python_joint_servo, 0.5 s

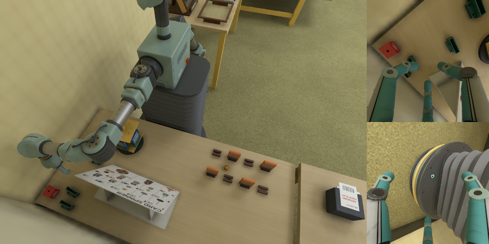R joints -20 36 -56 44 -55 33 36, -78 -313 407, -12 48 -87, 42 82 39, 142, tips 0 -82 147, 71 41 147, -71 41 147. L joints 83 94 -90 86 -119 100 -131, 318 647 918, 0 -1 -100, -5 -100 1, 46, tips 0 31 147, 27 -16 147, -27 -16 147. Torso joints 365. Base. Camera -342 760 1820, 18 -50 -85, -95 -32 -1
right.servo_j([-0.345, 0.628, -0.985, 0.763, -0.962, 0.568, 0.632])
right.gripper.move(0.142)
right.move_thumb(0.000, -0.082, 0.147)
right.move_index(0.071, 0.041, 0.147)
right.move_middle(-0.071, 0.041, 0.147)
left.servo_j([1.440, 1.634, -1.564, 1.509, -2.083, 1.740, -2.281])
left.gripper.move(0.046)
left.move_thumb(0.000, 0.031, 0.147)
left.move_index(0.027, -0.016, 0.147)
left.move_middle(-0.027, -0.016, 0.147)
torso.move(0.365)
base.move(0.000, 0.000, 0.000)

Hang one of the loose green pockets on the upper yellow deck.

right.servo_j([-0.345, 0.627, -0.984, 0.762, -0.961, 0.569, 0.630])
left.servo_j([1.264, 1.486, -1.657, 0.984, -1.790, 1.459, -2.671])
left.move_index(0.027, -0.016, 0.146)
left.move_middle(-0.026, -0.016, 0.147)
